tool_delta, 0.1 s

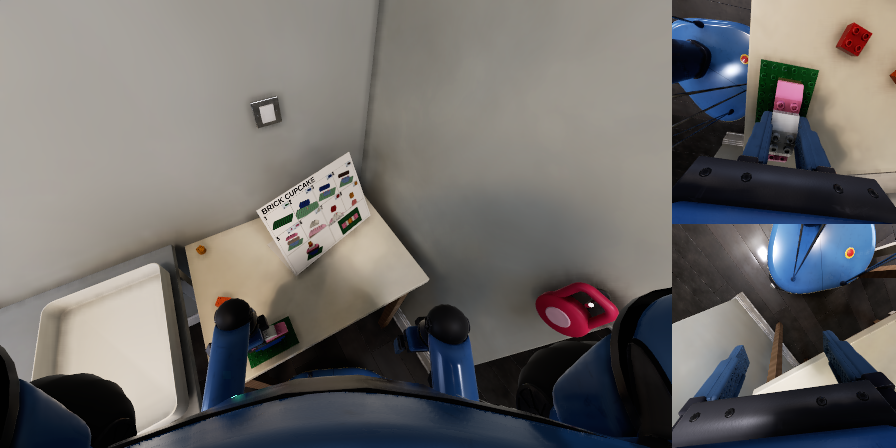R 213 735 126, 0 100 0, -100 0 -6, 94. L -227 805 163, 0 100 0, -46 0 89, 31. Base. Camera 904, 0 82 58, 100 0 0

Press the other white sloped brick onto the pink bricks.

R500500500 L500500500500500500515 B500500500
